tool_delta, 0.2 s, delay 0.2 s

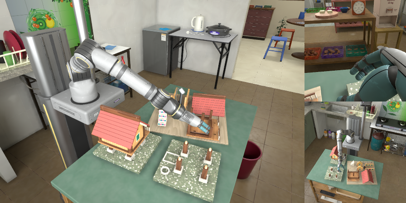R 206 501 625, 60 70 39, 53 1 -85, 40, tips 13 13 105, 18 66 106, 3 66 105. Base. Camera 641, 0 52 85, 100 1 0

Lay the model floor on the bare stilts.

R526467528530499471500t500500500i500500500m500500500 B500500500
